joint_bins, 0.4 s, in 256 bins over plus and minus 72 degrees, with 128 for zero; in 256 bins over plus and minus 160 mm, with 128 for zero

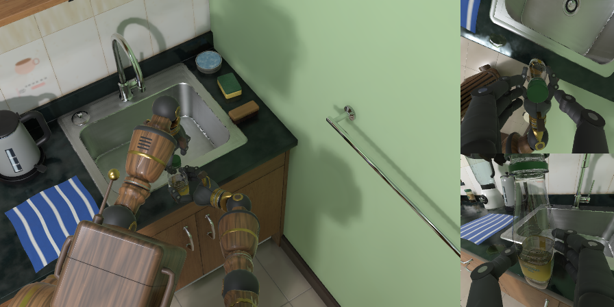R joints 48 -13 26 76 -56 -10, 743 133 259, 33 92 -21, 94 -34 0, 50, tips 0 -34 144, 23 32 146, 0 34 146, -23 33 146. L joints 68 -9 42 -4 -109 162, 743 132 387, 2 0 -100, 91 -42 2, 52, tips 0 38 145, 23 -32 147, 0 -32 147, -23 -32 147. Torso joints 771. Camera -313 -319 1884, 59 15 -79, 22 -98 -3

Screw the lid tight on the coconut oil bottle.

128 128 128 128 128 128 72 128 128 128 128 128 128 128 128 128 128 128 128 129 128 126 128 128 133 93 128 127 128 128 126 128 128 126 128 128 126 128 128
